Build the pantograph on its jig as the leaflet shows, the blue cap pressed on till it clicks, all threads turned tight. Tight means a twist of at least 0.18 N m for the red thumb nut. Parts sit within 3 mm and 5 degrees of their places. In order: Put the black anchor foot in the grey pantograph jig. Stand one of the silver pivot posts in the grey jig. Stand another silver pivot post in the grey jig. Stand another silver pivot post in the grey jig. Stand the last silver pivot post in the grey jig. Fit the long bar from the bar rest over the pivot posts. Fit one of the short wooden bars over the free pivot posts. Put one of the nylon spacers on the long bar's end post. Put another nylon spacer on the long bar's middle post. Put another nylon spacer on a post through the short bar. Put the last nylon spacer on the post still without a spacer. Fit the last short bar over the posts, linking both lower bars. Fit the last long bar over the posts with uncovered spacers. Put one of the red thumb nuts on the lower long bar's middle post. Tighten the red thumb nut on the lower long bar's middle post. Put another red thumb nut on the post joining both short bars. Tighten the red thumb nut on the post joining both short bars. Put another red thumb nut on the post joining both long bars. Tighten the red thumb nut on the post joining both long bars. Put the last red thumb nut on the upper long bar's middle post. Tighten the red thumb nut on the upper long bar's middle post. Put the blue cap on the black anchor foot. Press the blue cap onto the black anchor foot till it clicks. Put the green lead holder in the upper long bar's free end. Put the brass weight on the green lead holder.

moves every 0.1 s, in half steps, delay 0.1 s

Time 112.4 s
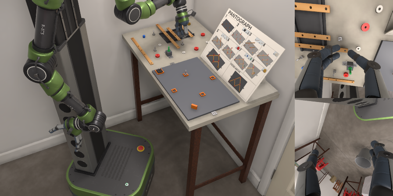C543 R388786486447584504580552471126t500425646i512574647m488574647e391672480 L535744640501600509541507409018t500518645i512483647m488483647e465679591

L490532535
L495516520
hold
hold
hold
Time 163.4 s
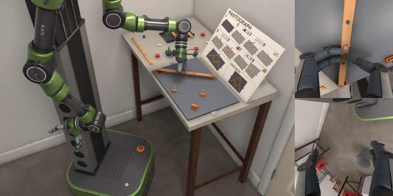C543 R388786485447585504580552471126t500425646i512574647m488574647e391672480 L530759574507600498477500403008t500513628i512487630m488487630e449679583

L500504500
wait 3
Lt500498499i500502500m500502500
Lt500499500i500501500m500501500
Lt500502500i500498500m500498500
Lt500503500i500497500m500497500
Lt500505500i500495500m500495500
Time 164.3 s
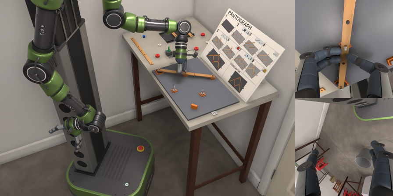C543 R388786485447585504580552471126t500425646i512574647m488574647e391672480 L531760574507600498477500403010t500514628i512486630m488486630e449679583

Lt500509501i500492500m500493500
Lm500494500
Lt500505501
hold
hold
L500494500
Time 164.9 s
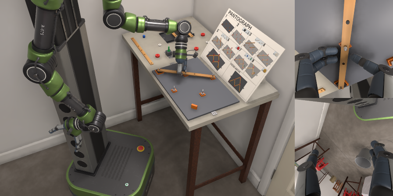C543 R388786485447585504580552471126t500425646i512574647m488574647e391672480 L531760574507600498477500403026t500522629i512478630m488479630e449679583

L500486500
L498474500
L498462500
L501454516498490500500
L504448540498474502500
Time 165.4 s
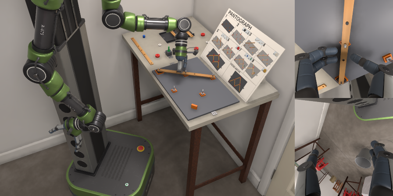C543 R388786485447584504580552471126t500425646i512574647m488574647e391672480 L531754574507600498478499403027t500522629i512478630m488479630e447679583

L510458578496454504500
L515474611496434504500
L518490635496418504500
L519498645498410504500
L519502649498410504500
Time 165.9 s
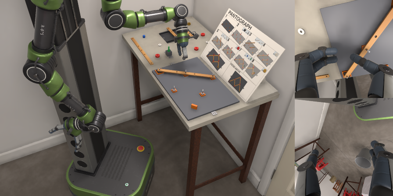C543 R388786485447585504580552471126t500425646i512574647m488574647e391672480 L534748598505600497528496404027t500522629i512478630m488479630e449679580

L519502649498410504500
L519500649498410504500
L519500649498408506500
L519502649500408506500
L519502649500408504500
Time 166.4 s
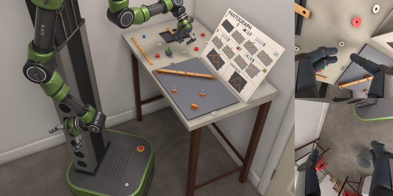C543 R388786485447585504580552471126t500425646i512574647m488574647e391672480 L539749631503600497583496445027t500522629i512478630m488479630e459680586

L519500649502410504500
L519500649502410504500
L521500647502410504500
L521500647502410504500
L520508631502418502500
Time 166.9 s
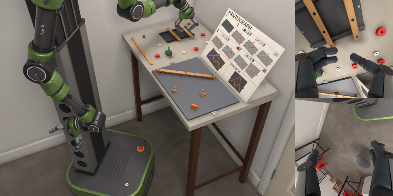C543 R388786486447585504580552471126t500425646i512574647m488574647e391672480 L543749664501600498599500511027t500522629i512478630m488479630e470678599

L517520605504436502500
L511526568504458502500
L505518532
L500506508502492500500
hold
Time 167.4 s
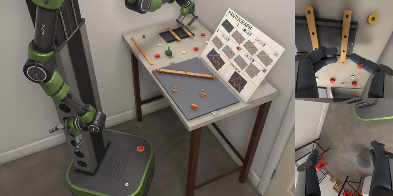C543 R388786486447584504580552471126t500425646i512574647m488574647e391672480 L545753680500600499591501542027t500522629i512478630m488479630e477675608

hold
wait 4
L500498498
hold
hold
L496516504
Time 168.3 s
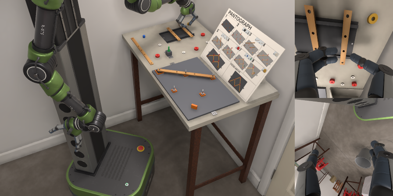C543 R388786486447584504580552471126t500425646i512574647m488574647e391672480 L545753679500600499591500542027t500522629i512478630m488479630e477675607

L494532508
L493542512
L494538510
L496530506
L496522502502502500500
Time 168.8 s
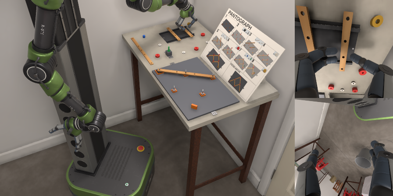C543 R388786486447584504580552471126t500425646i512574647m488574647e391672480 L545760681500600499591500542027t500522629i512478630m488479630e479674610

L498512500
L498508500
hold
hold
hold
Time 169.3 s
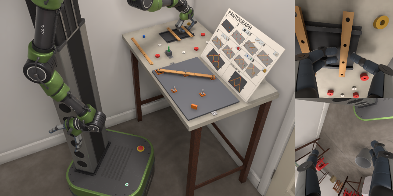C543 R388786486447584504580552471126t500425646i512574647m488574647e391672480 L544763682500600500591500541027t500522629i512478630m488479630e480673612

Lt500496500i500504500m500504500
Li500505500
Lt500496500m500504500
Lt500496500i500505500m500504500
Lt500496500i500505500m500504500
Lt500496500i500505500m500504500
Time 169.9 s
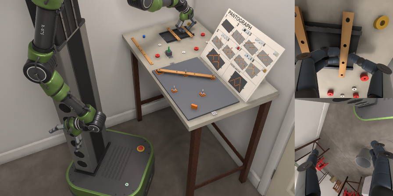C543 R388786486447584504580552471126t500425646i512574647m488574647e391672480 L544763682500600500591500541016t500517629i512484631m488483630e480673612

Lt500496500i500505500m500504500
Lt500500501i500501500m500500501
Lt500498499i500501499m500501500
Lt500497498i500502498m500502499
hold
L500496498t500496498i500503499m500503498
L500490498
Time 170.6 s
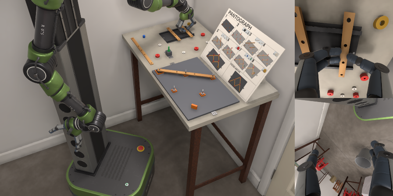C543 R388786486447584504580552471126t500425646i512574647m488574647e391672480 L544763682500600500591500541010t500514628i512487630m488486630e479673612

L498482498m500502499
L498472498i500503499
L500464498t500497499m500502500
L500460498i500504498m500503499
L498462498t500496498
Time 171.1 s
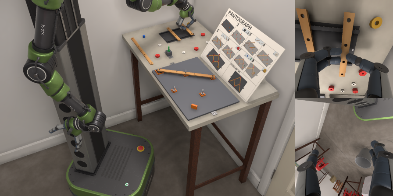C543 R388786486447584504580552471126t500425646i512574647m488574647e391672480 L544757682500600500591500541008t500513628i512487630m488487630e478674610

L498466500
L500478500t500495497m500503499
hold
L500496498
hold
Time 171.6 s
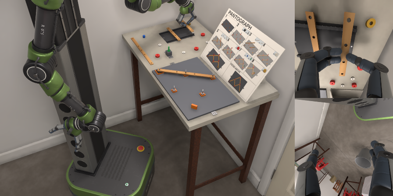C543 R388786486447584504580552471126t500425646i512574647m488574647e391672480 L544753682500600500591500541008t500513628i512487630m488487630e477674609

hold
L497480480500508500500
L496464456500518500500
L494466416500536500500
L494480382500550500500
L493492360498560500500
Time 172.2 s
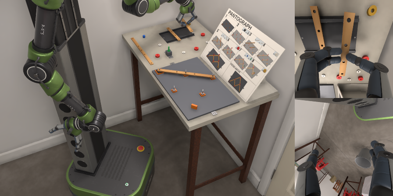C543 R388786486447584504580552471126t500425646i512574647m488574647e391672480 L544748672500600500596500528008t500513628i512487630m488487630e474676603

L493496354498564500500
L493498354498566500500
L493500354498566500500
L493500354498564500500
L491500354498564500500
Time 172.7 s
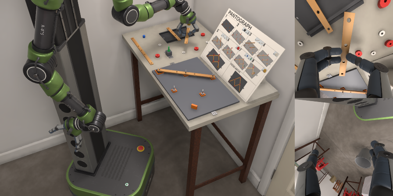C543 R388786485447584504580552471126t500425646i512574647m488574647e391672480 L542748637499600500597501474008t500513628i512487630m488487630e460679586

L491500354498564500500
L493500354498564500500
L493500354498564500500
L493500354498566500500
L493500354498566502500
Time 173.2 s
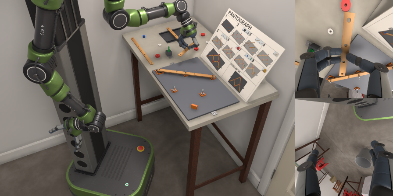C543 R388786485447584504580552471126t500425646i512574647m488574647e391672480 L540748604499600501572501431008t500513628i512487630m488487630e450679581

L493500352496564502500
L495500354496564500500
L493500354496564500500
L493502354496564500500
L493500352496564502500
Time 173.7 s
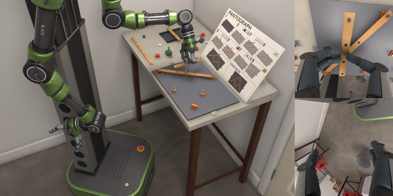C543 R388786485447585504580552471126t500425646i512574647m488574647e391672480 L538747572499600501530501405008t500513628i512487630m488487630e448679584

L493500352496564502500
L495500356498564500500
L494506370498558500500
L495510392496548500500
L497516430496530500500
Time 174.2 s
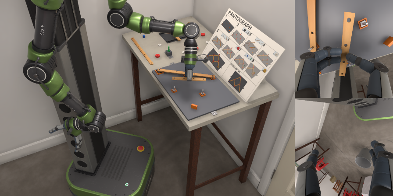C543 R388786485447584504580552471126t500425646i512574647m488574647e391672480 L536748542499600501484501401008t500513628i512487630m488487630e458680584

L500520466
L500516492
L500508500
hold
hold
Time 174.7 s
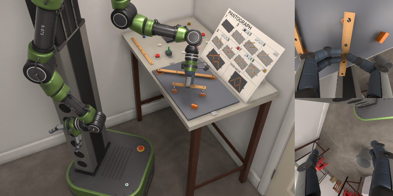C543 R388786485447584504580552471126t500425646i512574647m488574647e391672480 L536751538499600500478499402008t500513628i512487630m488487630e461679583

hold
L498504500
L498510502500502502500
L498514502
L498512502
L498514500
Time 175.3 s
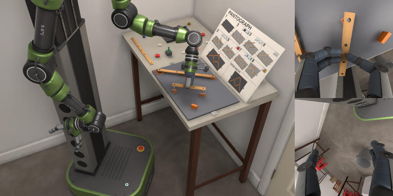C543 R388786485447584504580552471126t500425646i512574647m488574647e391672480 L536753538498600499478499403008t500513628i512487630m488487630e462679583

L498516500
L500514502
L500512502
L498508500
hold
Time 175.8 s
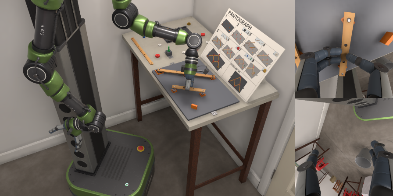C543 R388786485447584504580552471126t500425646i512574647m488574647e391672480 L536756538498600499478499403008t500513628i512487630m488487630e462679583

L498502498
L500504500
L500506500
L500510500
L498514502
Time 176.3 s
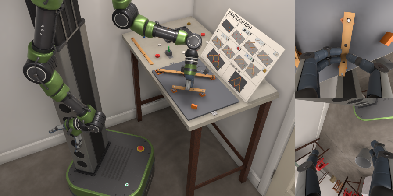C543 R388786485447585504580552471126t500425646i512574647m488574647e391672480 L536756538498600499478499403008t500513628i512487630m488487630e463679583

L498518502
L498522502
L498526502
hold
hold
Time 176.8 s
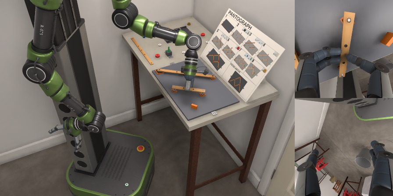C543 R387786485447585504580552471126t500425646i512574647m488574647e391672480 L536760538498600499478499403009t500513628i512487630m488487630e463679583

hold
hold
hold
Lt500498499i500502499m500502499
L500500500t500500499i500500501m500500501
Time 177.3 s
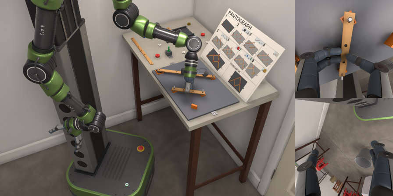C543 R388786485447585504580552471126t500425646i512574647m488574647e391672480 L536760538498600499478499403009t500513628i512487630m488487630e463679583

Lt500502500i500498500m500498500
Lt500503500i500497500m500497500
Lt500505501i500495500m500495500
Lt500507501i500493500m500492500
Lt500506501i500494500
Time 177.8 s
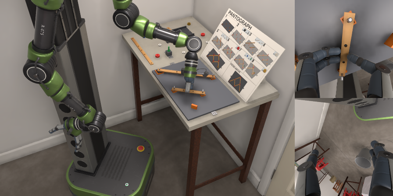C543 R388786485447584504580552471126t500425646i512574647m488574647e391672480 L536760538498600499478499403017t500518628i512483630m488483631e463679583

Lt500505501i500495500
hold
hold
L500494500t500501500
L500486500
L498474500
